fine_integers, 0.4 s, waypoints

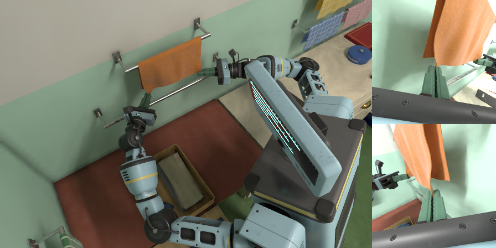R 565 -197 403, 81 59 -2, 59 -81 -1, 2. L 669 30 406, 37 -93 0, -93 -37 1, 2. Base. Camera 142 491 1220, 33 -45 -83, -83 -56 -3
56536,-19686,40330,-18814,-5985,-18408,179,66903,2988,40632,14890,-9930,14757,158,0,0,0

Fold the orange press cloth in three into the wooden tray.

51659,-17178,43627,-18744,-7567,-16704,0,61298,6074,43684,15295,-10063,14624,0,-3,-1,-2
